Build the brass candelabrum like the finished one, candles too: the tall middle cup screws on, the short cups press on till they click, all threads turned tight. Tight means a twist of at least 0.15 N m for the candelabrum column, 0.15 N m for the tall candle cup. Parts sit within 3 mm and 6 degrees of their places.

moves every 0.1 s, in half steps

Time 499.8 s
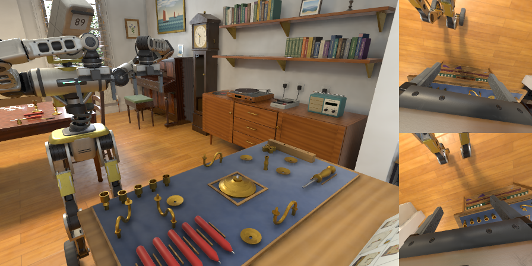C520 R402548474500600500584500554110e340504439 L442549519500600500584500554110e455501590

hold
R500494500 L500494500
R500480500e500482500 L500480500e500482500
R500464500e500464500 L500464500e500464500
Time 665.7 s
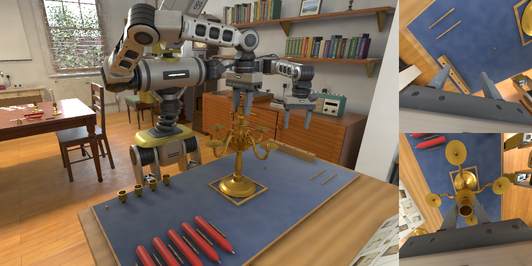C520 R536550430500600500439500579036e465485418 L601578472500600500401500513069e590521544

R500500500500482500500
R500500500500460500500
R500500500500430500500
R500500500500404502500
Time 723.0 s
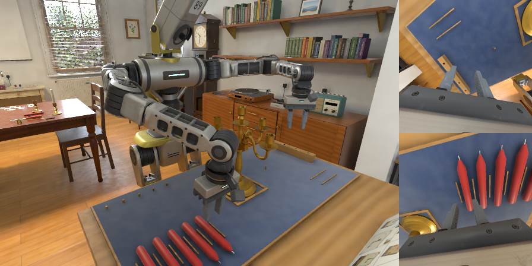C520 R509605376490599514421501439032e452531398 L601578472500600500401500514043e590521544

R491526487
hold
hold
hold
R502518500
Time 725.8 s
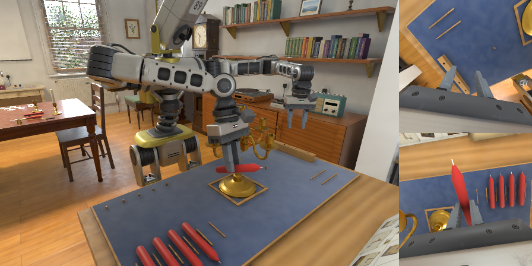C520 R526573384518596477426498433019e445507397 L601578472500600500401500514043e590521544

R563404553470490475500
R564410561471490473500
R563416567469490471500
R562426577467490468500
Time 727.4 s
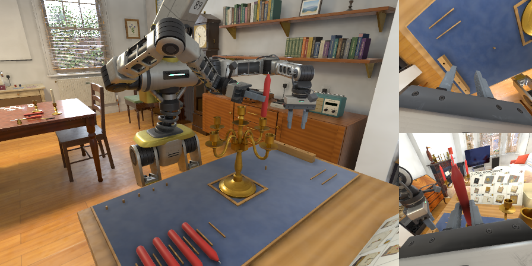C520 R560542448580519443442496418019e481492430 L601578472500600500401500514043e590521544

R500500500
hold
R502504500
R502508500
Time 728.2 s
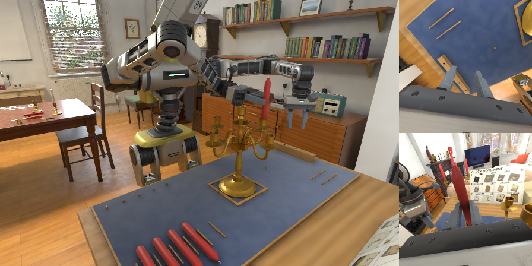C520 R560545448580519443442496418019e482494430 L601578472500600500401500514043e590521544

R500512500
R498512500
R498510500
R500510500
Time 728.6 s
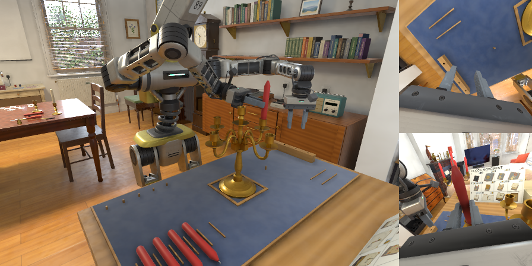C520 R560547448580519443442496418019e483495431 L601578472500600500401500514043e590521544

R500512500
R500512500
R500508500
R500504500
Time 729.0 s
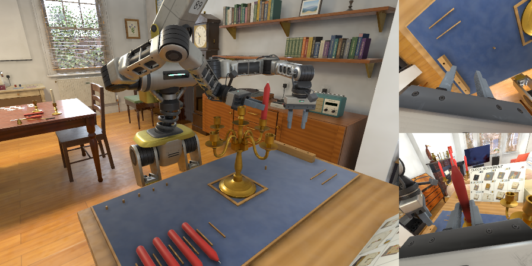C520 R560549448580519443442496418019e484497431 L601578472500600500401500514043e590521544

hold
hold
hold
R500500500500500500513
hold
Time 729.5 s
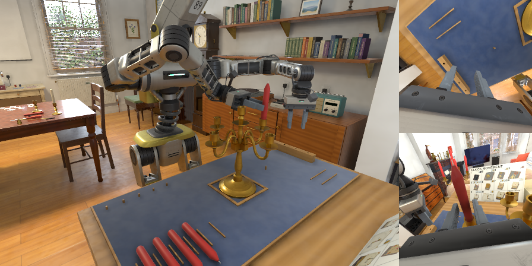C520 R560549448580519443442496418032e484497431 L601578472500600500401500514043e590521544

hold
hold
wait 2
R480496514
R461492524502500502500
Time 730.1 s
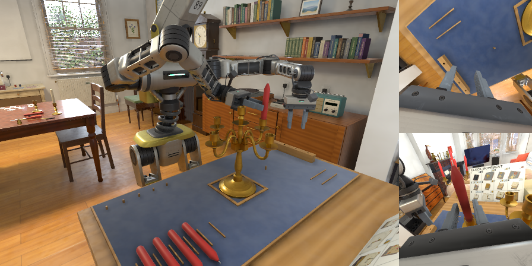C520 R559549449580519443442496418032e484496431 L601578472500600500401500514043e590521544

R442490516510502515500e477474486
R426488496519506528500
R408488472526508537500
R396492453532510542500
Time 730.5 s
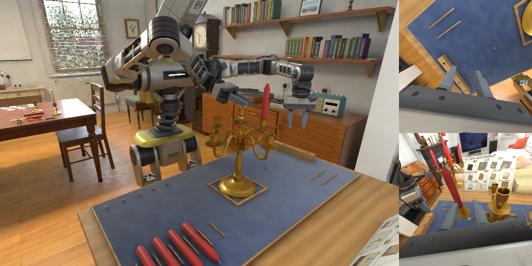C520 R546547450575535443441495419032e475491423 L601578472500600500401500514043e590521544

R392498440534512542500e388482414
R392504432534512542500e380492421
R397510427534510540500e373508426
R402518423534510540500e372522434
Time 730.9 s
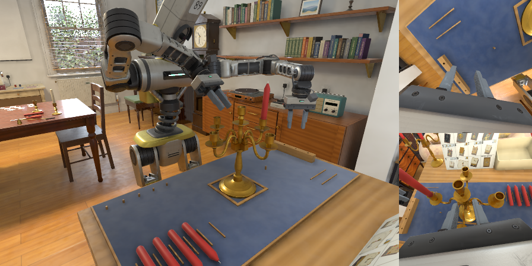C520 R521547435552571453436496423032e450489406 L601578472500600500401500514043e590521544

R408528418534512538500e377534447
R416536415534512536500e388542460
R425544414534510536500
R435552413535510534500
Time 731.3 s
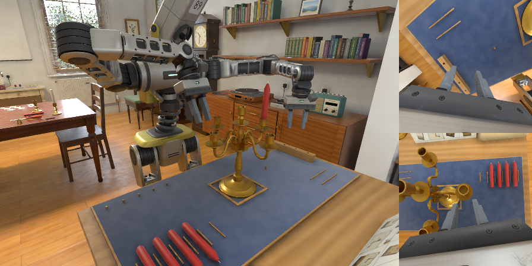C520 R503554417528591471431497428032e426498397 L601578472500600500401500514043e590521544

R447560410533510532500
R459566409531510529500
R471570412528510525500
R481576414526508523500
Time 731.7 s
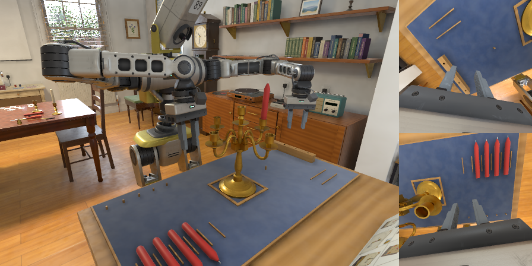C520 R494568398506600492426499433032e419509394 L601578472500600500401500514043e590521544

R491582417524508521500
R498584419522508518500
R508588424518506516500
R513592431515506512500
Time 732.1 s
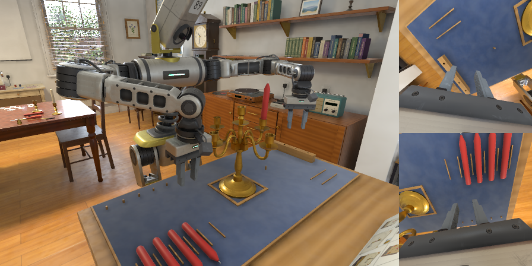C520 R493584383493599508423500436032e428519392 L601578472500600500401500514043e590521544

R518594442507506507500
R519592450500506502500
R515576467
R510556483498502500500
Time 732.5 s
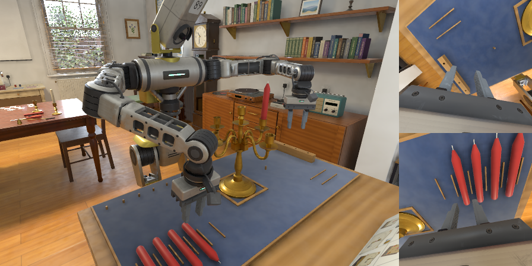C520 R496605371489598515420500440032e440531394 L601578472500600500401500514043e590521544

R507528493
hold
hold
hold
hold
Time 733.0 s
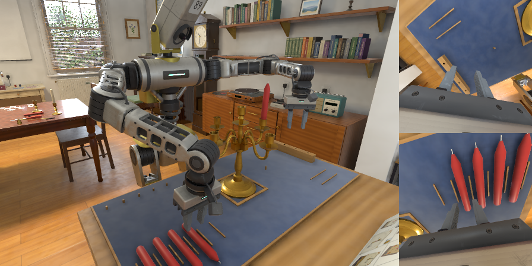C520 R497609370489598514420500440032e442533395 L601578472500600500401500514043e590521544

hold
R500520500
R500540500
R500550502
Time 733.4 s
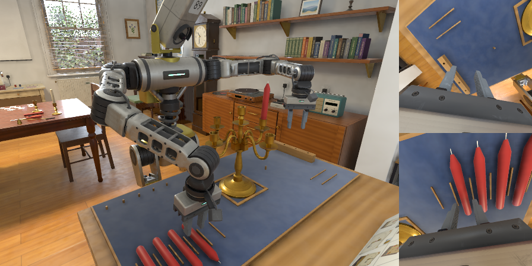C520 R497614370489598514420500440032e443535395 L601578472500600500401500514043e590521544

R502544502
R500526500
R500508500
hold
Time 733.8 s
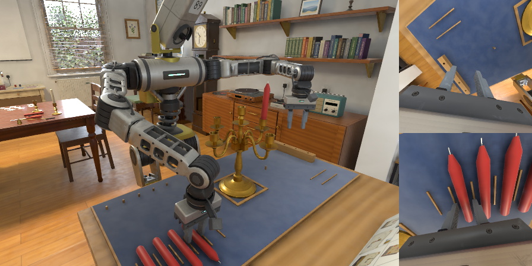C520 R497619370489598514420500440032e445539397 L601578472500600500401500514043e590521544

R500500500498500498485
hold
R500500500500500500500
R500500500502500500497
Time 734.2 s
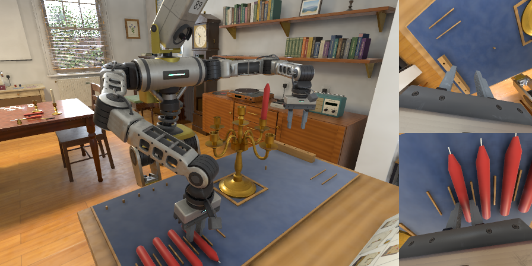C520 R497619370490599514420500440019e444538396 L601578472500600500401500514043e590521544

hold
R500500500500500500500
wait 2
R500486500
R502468500498498498500
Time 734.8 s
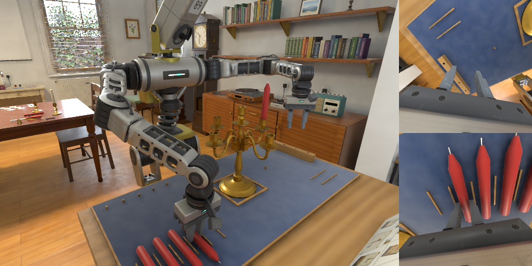C520 R497618370490598514420500440019e444538396 L601578472500600500401500514043e590521544

R514448501487484489500e465454486
R526430505474466475500
R541408514468454462500
R552392520467446454500
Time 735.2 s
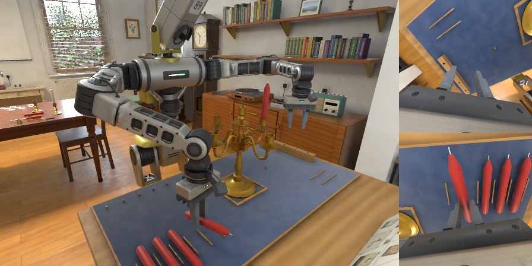C520 R502603371505600497434501424019e433527393 L601578472500600500401500514043e590521544

R559384528469442448500
R563386535476442445500
R568388539482442442500
R572392546488442440500
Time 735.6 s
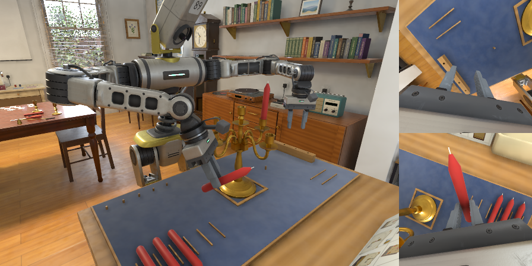C520 R515579378547588490473503404019e418521393 L601578472500600500401500514043e590521544

R577398552494442439500
R580404559500442440500
R588410564506442440500
R593418570512444441500
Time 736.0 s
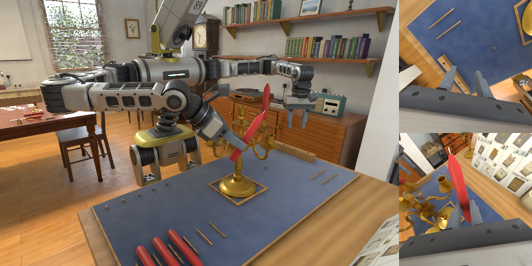C520 R530560389577563512511504401019e418528393 L601578472500600500401500514043e590521544

R595432572518446446500
R591446570519450452500
R574466558518460462500
R550484541515472471500
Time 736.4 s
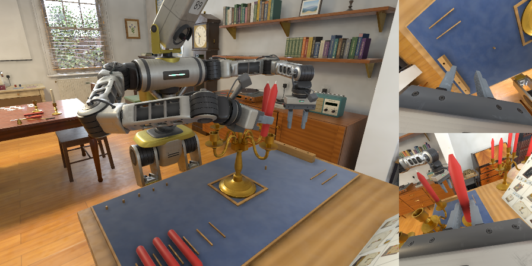C520 R551546404582526551552505415019e437543396 L601578472500600500401500514043e590521544

R524494521508486483500
hold
hold
R500502500
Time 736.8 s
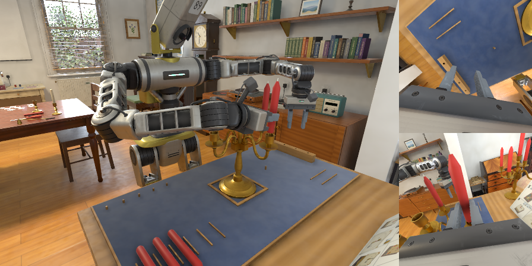C520 R554545407580517557557504418019e442547398 L601578472500600500401500514043e590521544

R500506500
R502510498
R500512498
R500512500
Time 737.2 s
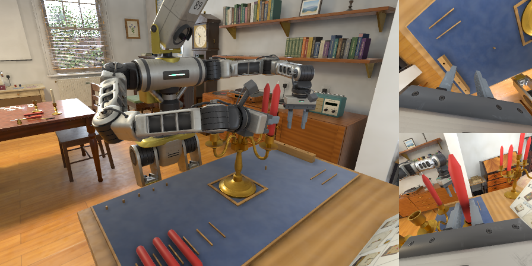C520 R554547407580518557557504418019e442548398 L601578472500600500401500514043e590521544

R500512500
R500512500
R500512500
R500510502
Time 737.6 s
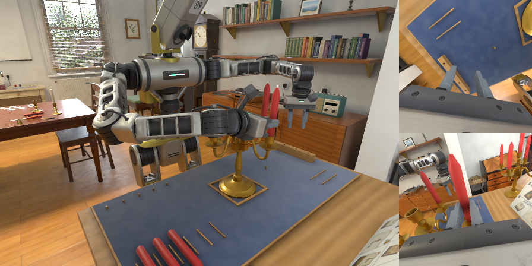C520 R554550407580518557557504418019e442549399 L601578472500600500401500514043e590521544

R500510502
R500512500
R500512500
R500512500
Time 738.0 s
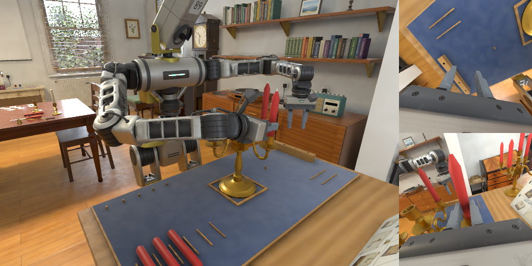C520 R554552407580518557557504418019e442550399 L601578472500600500401500514043e590521544

hold
hold
R498502502500500500513
hold
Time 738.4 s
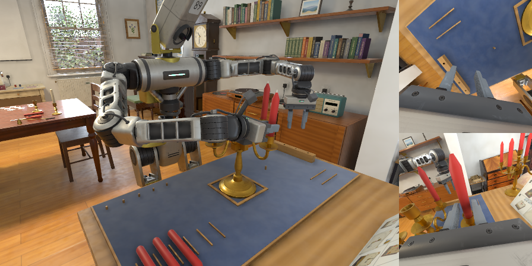C520 R554553407580517557557504418032e442551399 L601578472500600500401500514043e590521544

R500500500
hold
hold
hold
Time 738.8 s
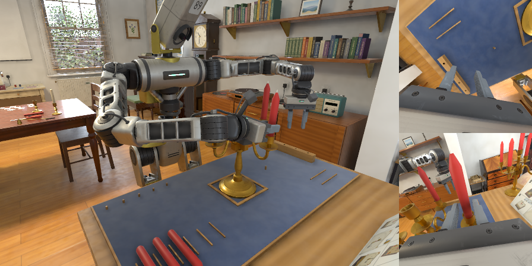C520 R554553407580518557557504418032e442551399 L601578472500600500401500514043e590521544

R481496486
R463494472500502502500
R458504463493514511500
R458520459485528525500e432456475
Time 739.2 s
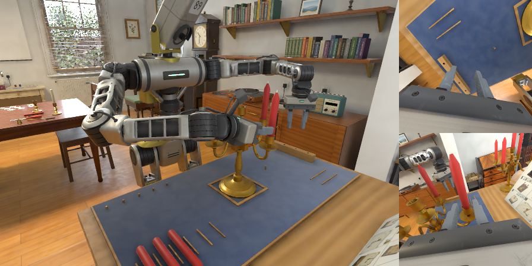C520 R548553402582521553553504416032e436549397 L601578472500600500401500514043e590521544

R447538446482542538500
R429554430481552548500
R418566423484556553500
R415572425488556555500
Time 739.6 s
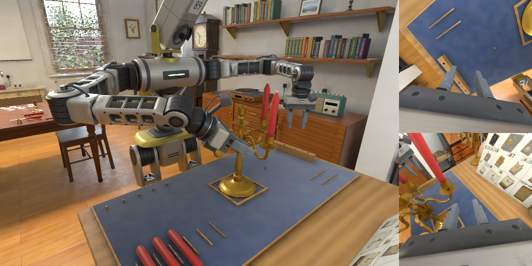C520 R532565387580558514514504401032e418533393 L601578472500600500401500514043e590521544

R415578429494556556500
R413580430500558556500
R410584434506558555500
R412584438512558554500
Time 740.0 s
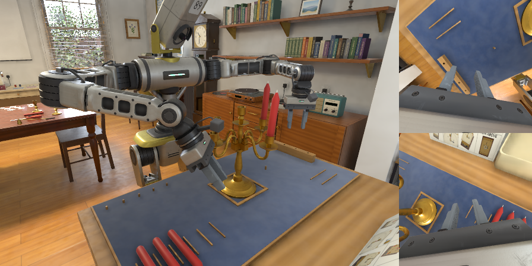C520 R513583373551585488472503404032e415523393 L601578472500600500401500514043e590521544

R413588445519558552500
R415586451523558551500
R420586461525556547500
R431580469528552541500
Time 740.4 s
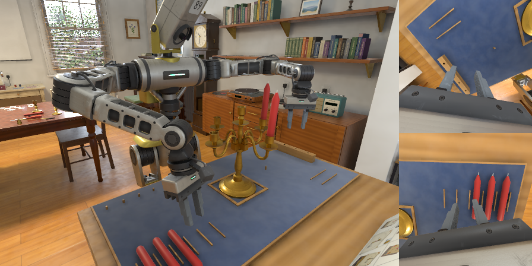C520 R496601363513599491435501424032e423525392 L601578472500600500401500514043e590521544

R450564479523546529500
R469546487516536518500
R485524494509520509500
R496508500
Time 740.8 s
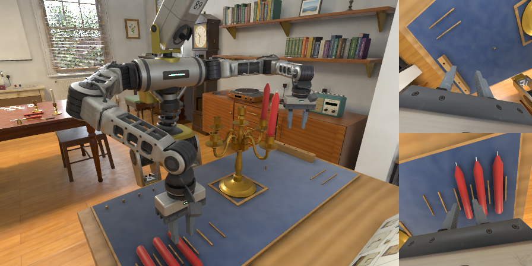C520 R490609360500600500420500441032e430530393 L601578472500600500401500514043e590521544

hold
hold
R500520498
R500538500
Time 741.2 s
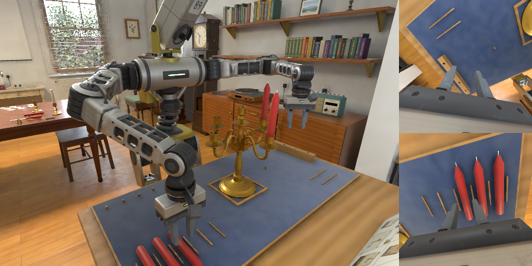C520 R490612360500600500420500440032e430531393 L601578472500600500401500514043e590521544

R500548502
R502544500
R502528500
hold
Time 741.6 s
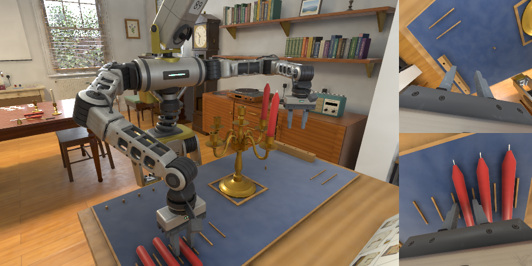C520 R490619360500600500420500440032e433536394 L601578472500600500401500514043e590521544

R500500500
R500500500500500500485
hold
hold
R500500500500500500497
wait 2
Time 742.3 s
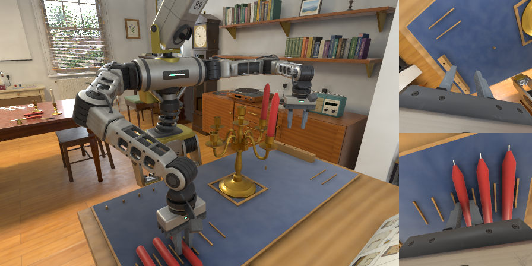C520 R490619360500600500420500440019e433536394 L601578472500600500401500514043e590521544

R500486500
R502468502498498500500
R511448509492484495500
R520434516487466489500e469454493
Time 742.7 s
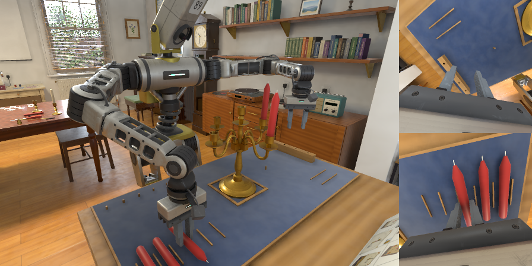C520 R492611362502600497425500434019e430532393 L601578472500600500401500514043e590521544

R533416528482456478500
R542400537477450469500
R546390543474448463500
R547388547476448459500
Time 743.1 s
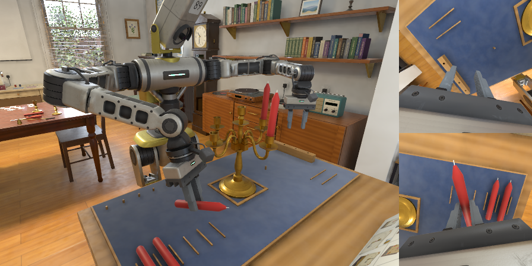C520 R499593368524596486449500414019e418522393 L601578472500600500401500514043e590521544

R547388553483448454500
R546390557487448452500
R545392565489448451500e448494513
R547392571493448449500
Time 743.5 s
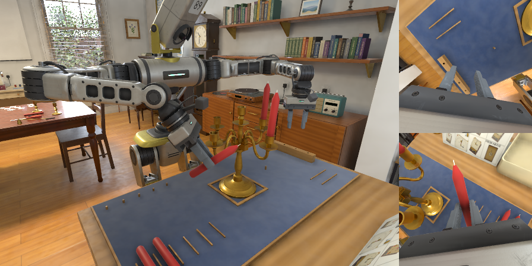C520 R510566383564576494490500400019e405519395 L601578472500600500401500514043e590521544

R546396577499450448500
R546402583505450448500
R549406590509452451500
R550410594511454451500
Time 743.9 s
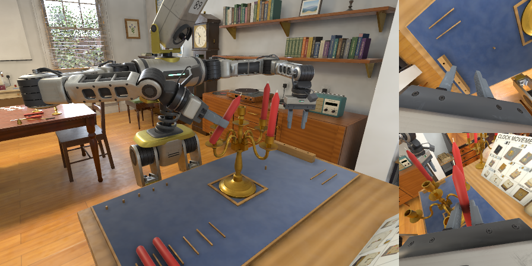C520 R520545401585548523526500403019e401524396 L601578472500600500401500514043e590521544

R552418598515458453500
R552424600519460458500
R552432600520464462500
R548444594520468464500
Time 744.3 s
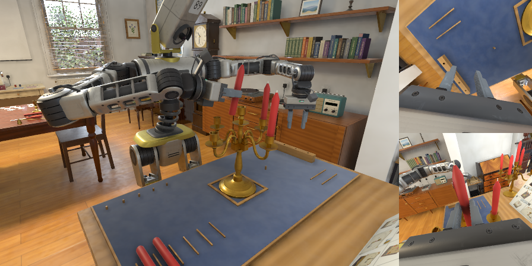C520 R531530422584517551552500414019e412535394 L601578472500600500401500514043e590521544

R541462573517480470500
R529480551514492477500
R515492528509498487500
hold
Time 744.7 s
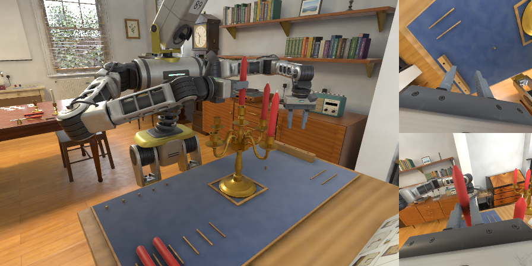C520 R536526431582500557557500418019e422544395 L601578472500600500401500514043e590521544

hold
hold
R500502500
R500508500
R500512500
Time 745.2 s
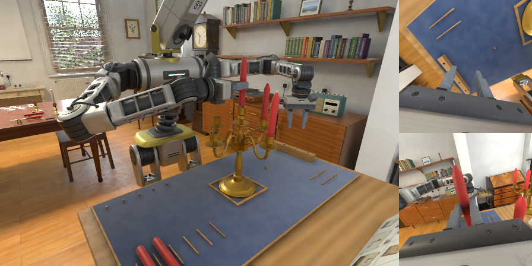C520 R536527431582500557557500418019e422545395 L601578472500600500401500514043e590521544

R500512500
R500510500
R500512500
R500512500
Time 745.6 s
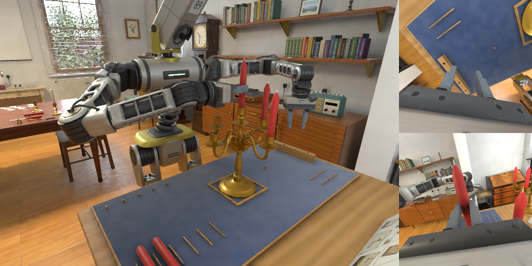C520 R536529431582500557557500418019e422547396 L601578472500600500401500514043e590521544

R500512500
R500512500
R500512500
R500512500
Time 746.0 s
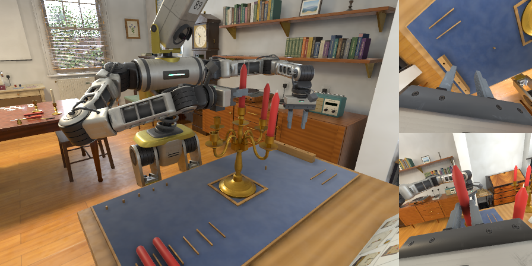C520 R536532431582500557557500418019e421548396 L601578472500600500401500514043e590521544

R500512500
R500510500
R500506500
hold
hold
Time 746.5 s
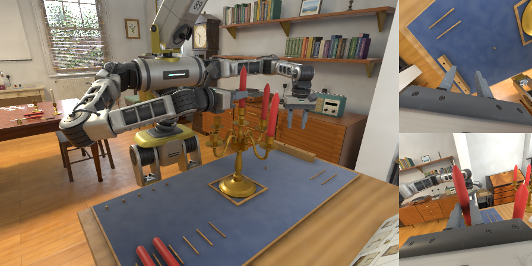C520 R536533431582500557557500418019e421550397 L601578472500600500401500514043e590521544

R500504500500500500513
hold
R500502500
hold
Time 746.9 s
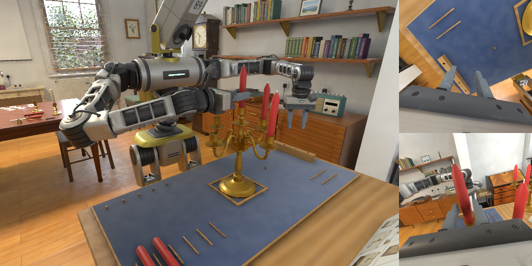C520 R536534431582500557557500418032e421550397 L601578472500600500401500514043e590521544

hold
hold
hold
hold
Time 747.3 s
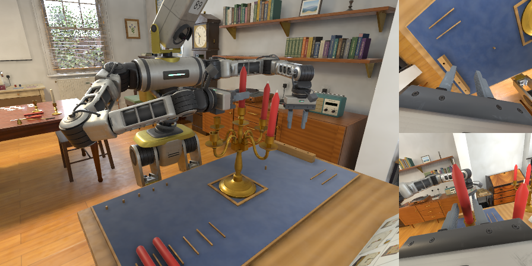C520 R536534431582500557557500418032e421550397 L601578472500600500401500514043e590521544

hold
hold
hold
hold
hold
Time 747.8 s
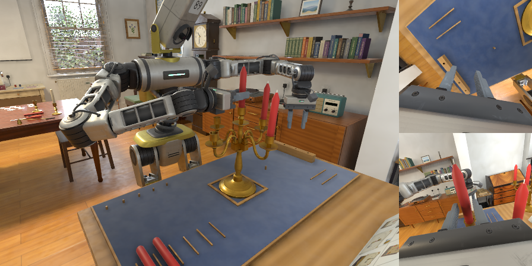C520 R536534431582500557557500418032e421550397 L601578472500600500401500514043e590521544

R481500488e480492498
R463502472498502502500e458490500
R451516453488512517500
R450536438478524534500
